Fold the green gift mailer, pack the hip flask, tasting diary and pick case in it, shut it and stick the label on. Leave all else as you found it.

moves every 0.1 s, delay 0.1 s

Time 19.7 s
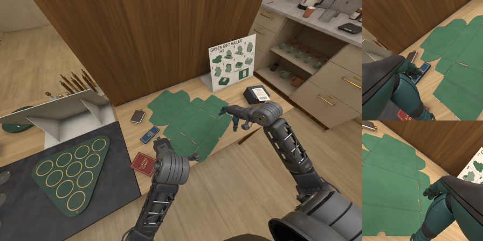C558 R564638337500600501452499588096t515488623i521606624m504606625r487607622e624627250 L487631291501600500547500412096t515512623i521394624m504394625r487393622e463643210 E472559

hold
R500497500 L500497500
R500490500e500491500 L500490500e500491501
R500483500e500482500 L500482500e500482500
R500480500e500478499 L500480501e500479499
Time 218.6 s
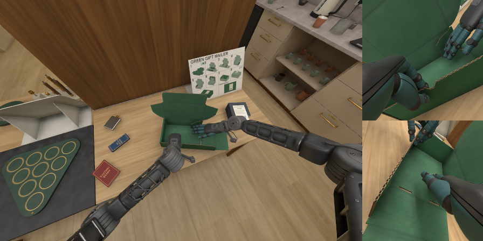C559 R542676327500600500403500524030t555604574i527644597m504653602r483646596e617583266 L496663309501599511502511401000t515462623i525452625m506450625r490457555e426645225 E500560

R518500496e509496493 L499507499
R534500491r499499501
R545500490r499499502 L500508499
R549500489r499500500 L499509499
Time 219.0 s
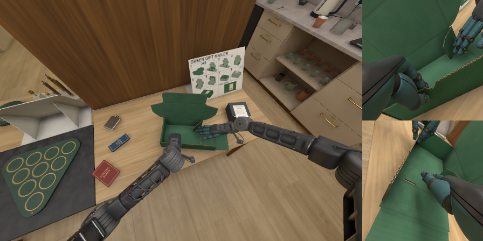C559 R555676325500600500403500524030t555604574i527644597m504653602r482644598e623582259 L496663309501599511502511401000t515463623i525452625m506450625r490457555e426645225 E500560

R550500490r500501500 L499509499
R550500490e517497477
R545499487499500499500e515494479
R538495482499499497500e515491478
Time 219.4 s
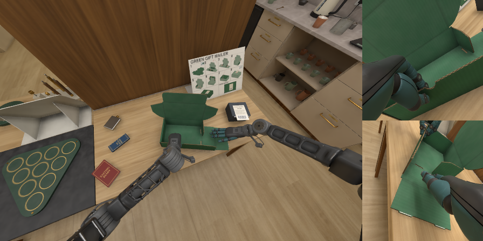C559 R576676320500600500403500524030t555604574i527644597m504653602r482645597e632581248 L496664309501599511502511401000t515463623i524452625m506450625r490457555e426645225 E500560

R520490469499498493500e516486475
R503484458498497490500e516482473
R494482453497496489500e514483473
R493482453497496489500
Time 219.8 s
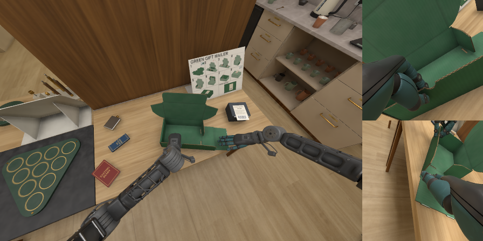C559 R581671306511599498403511520030t555604574i527644597m504653602r482645598e637575239 L496663309501599511502511401000t515463623i524452625m506450625r490457555e426645225 E500560

R491484457497497490500
R486487465498497491500
R476492481
R469497497
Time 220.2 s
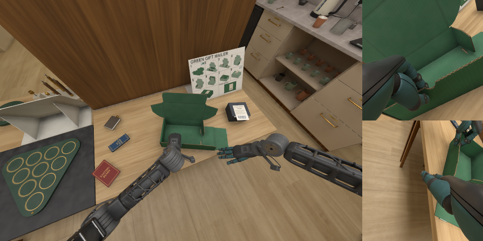C559 R577664289525597497405526515030t555604574i527644597m504653602r482645598e641572230 L496663309501599511502511401000t515463623i524452625m506450625r490457555e426645225 E500560

R474500510499500500500
R485500518
R492500525e489499525
R495500528e488497525
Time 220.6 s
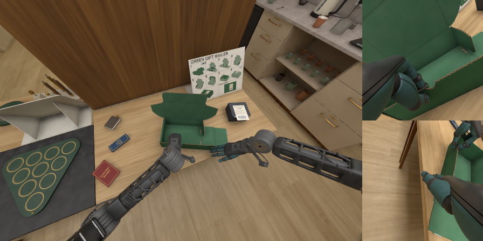C559 R567664296526597496405526515030t555604574i527644597m504653602r483645598e636572241 L496663309501599511502511401000t515463623i524452625m506450625r490457555e426645225 E500560

R493498530r500497503
R491497529r498500499
R488498527r498498501
R485498525r497502497
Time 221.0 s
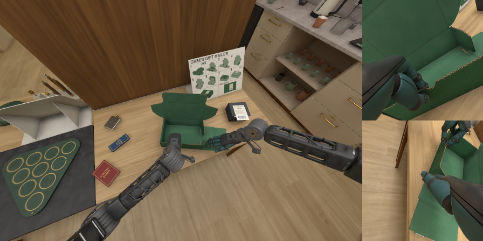C559 R564664307526597496405526515030t555604574i527644597m505653603r483643600e632572249 L496664309501599511502511401000t515463623i524452625m506450625r490457555e426645225 E500560

R481500522r499502497
R477502518m499502498r500502498
R474503511
R473503505r499499501e484499518
